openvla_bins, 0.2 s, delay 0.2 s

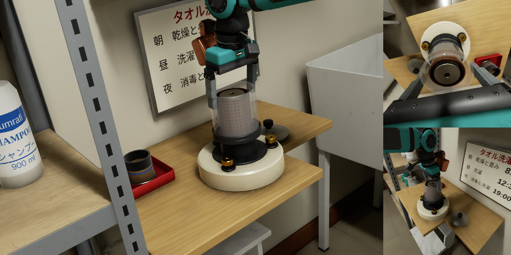R 94 -75 930, 6 85 52, -80 36 -49, 108. Camera 518, -16 -90 -40

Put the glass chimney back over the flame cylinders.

129 128 128 128 128 128 255
